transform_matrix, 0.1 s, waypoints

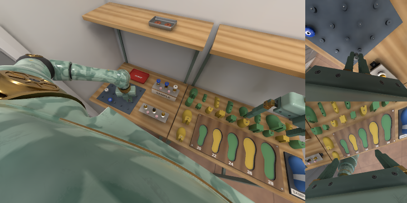R 405 -242 292, 0 0 -100, 0 -100 0, 110. L 313 361 46, 0 0 -100, 59 -81 0, 14. Base. Head 32 59. Camera 94 37 630, 43 27 -86, 54 -84 0
right matrix: 1.000 -0.001 -0.001 0.405 -0.001 -1.000 0.000 -0.242 -0.001 0.000 -1.000 0.292; gripper: 0.110
left matrix: 0.810 0.587 0.005 0.313 0.587 -0.810 -0.001 0.361 0.003 0.004 -1.000 0.046; gripper: 0.014
base: 0.000 0.000 0.000
head: 0.566 1.034

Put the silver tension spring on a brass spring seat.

left matrix: 0.910 0.414 0.004 0.320 0.414 -0.910 -0.002 0.316 0.003 0.004 -1.000 0.068; gripper: 0.009
head: 0.563 1.031
